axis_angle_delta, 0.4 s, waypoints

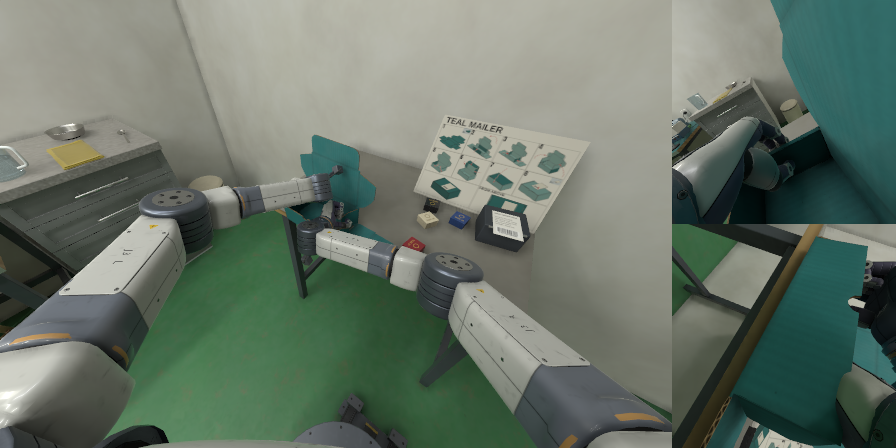R 690 30 837, 52 -77 -38, 82 57 -2, 0, tips 16 35 106, 20 49 107, 6 46 61, -10 43 56, -22 41 51. L 757 207 850, 35 11 -93, -53 -80 -29, 9, tips 17 -39 122, 25 -64 126, 4 -62 125, -10 -43 56, -22 -42 51. Base. Head 6 44. Camera 126 9 1341, 72 8 -69, 11 -99 0

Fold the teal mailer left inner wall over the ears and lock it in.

right position: 0.5 -0.8 -1.2; rotation: -0.77 -0.63 -0.10 2.9; thumb: 0.3 2.0 -1.2; index: 0.3 -1.5 -1.2; middle: 0.0 -0.1 0.1; ring: 0.0 0.0 0.0; little: 0.1 -0.1 0.1
left position: 0.0 -0.2 -2.4; rotation: -0.91 0.41 -0.05 0.6; gripper: 2.7; thumb: -0.2 1.4 0.2; index: -0.1 -0.6 -0.1; middle: 0.2 -0.6 0.0; ring: 0.0 0.2 0.9; little: 0.1 0.2 0.5
base: 0.0 0.0 0.0
head: 0.0 -0.1
